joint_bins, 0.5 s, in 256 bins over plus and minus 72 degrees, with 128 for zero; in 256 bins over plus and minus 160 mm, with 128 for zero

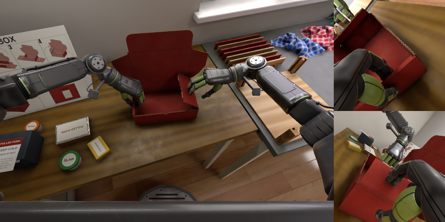R joints 51 36 -56 62 131 -76 -93, 504 -125 897, -6 55 -83, -7 83 55, 57, tips 15 10 125, 23 81 125, 6 83 125, -10 40 66, -21 39 60. L joints 71 41 -90 82 111 -55 -66, 482 131 854, 0 0 -100, 6 100 0, 5, tips 15 -34 124, 23 -56 124, 7 -52 125, -10 -43 56, -22 -42 51. Torso joints 452. Base. Head 0 57. Camera 94 0 1407, 54 0 -84, 0 -100 0

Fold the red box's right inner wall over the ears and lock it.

137 127 113 141 111 143 147 153 128 128 128 128 128 128 128 128 128 128 128 128 128 128 128 128 128 128 128 128 128 128 0 128 128 128 128 128 128 128 128 128 128 128 128 128 128 128 128 128 128 128 128 128
